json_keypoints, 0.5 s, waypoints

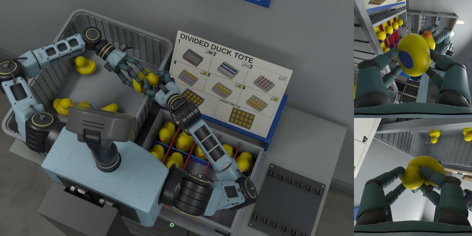R 431 57 304, 49 78 -38, -87 45 -21, 27, tips 19 -22 130, 19 21 131, -19 20 130, -19 -21 131. L 423 108 288, -25 -93 -26, 1 -27 96, 48, tips 18 30 130, 19 -33 131, -19 -29 131, -19 30 131. Base. Camera -240 -343 1699, 37 18 -91, 40 -92 -1
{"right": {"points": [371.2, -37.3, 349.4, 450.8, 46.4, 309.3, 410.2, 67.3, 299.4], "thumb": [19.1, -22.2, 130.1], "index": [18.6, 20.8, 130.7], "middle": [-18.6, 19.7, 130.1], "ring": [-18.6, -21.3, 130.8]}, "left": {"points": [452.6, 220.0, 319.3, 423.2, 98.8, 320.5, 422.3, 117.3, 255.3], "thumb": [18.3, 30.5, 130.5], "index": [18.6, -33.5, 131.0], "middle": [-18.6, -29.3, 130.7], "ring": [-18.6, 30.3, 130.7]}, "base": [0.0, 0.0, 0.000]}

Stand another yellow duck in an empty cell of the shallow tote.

{"right": {"points": [371.1, -37.4, 349.4, 444.1, 49.6, 307.7, 416.6, 63.7, 301.0], "thumb": [18.9, -14.6, 128.1], "index": [18.6, 7.3, 125.9], "middle": [-18.6, 8.2, 126.3], "ring": [-18.6, -8.3, 126.8]}, "left": {"points": [452.7, 220.3, 319.8, 423.2, 101.1, 314.0, 422.5, 115.6, 263.0], "thumb": [18.2, 19.8, 128.2], "index": [18.6, -12.1, 126.2], "middle": [-18.6, -13.5, 126.5], "ring": [-18.6, 12.9, 126.5]}, "base": [-59.1, -9.3, 0.000]}
